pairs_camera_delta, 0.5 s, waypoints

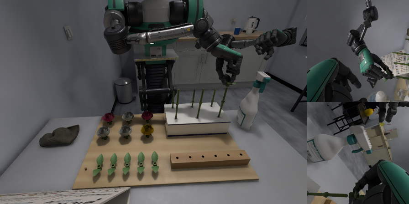R 285 -79 541, 4 100 6, 100 -3 -7, 2, tips 15 34 124, 16 57 125, 7 45 63, -10 42 56, -22 42 51. L 437 -189 566, -43 81 -40, 85 52 13, 10, tips 15 -29 124, 15 -65 125, 6 -43 74, -10 -40 66, -22 -39 59. Base. Camera 1272, -3 -84 -54

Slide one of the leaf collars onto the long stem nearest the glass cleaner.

R: position x=+0 y=+5 z=+2 rotation rx=+0.0 ry=+0.1 rz=+0.0 grip=-2 thumb thumb_x=+1 thumb_y=+9 thumb_z=-3 index index_x=+2 index_y=-9 index_z=-3 ring ring_x=+0 ring_y=+0 ring_z=+0 little little_x=+1 little_y=+0 little_z=+0 | L: position x=+0 y=+0 z=+0 rotation rx=+0.1 ry=+0.0 rz=+0.1 grip=-1 thumb thumb_x=+0 thumb_y=+0 thumb_z=+0 index index_x=+0 index_y=+0 index_z=+0 middle middle_x=+0 middle_y=+0 middle_z=+0 ring ring_x=+0 ring_y=+0 ring_z=+0 little little_x=+1 little_y=+0 little_z=-1 | base forward=+0 left=+0 turn_left=+0.0
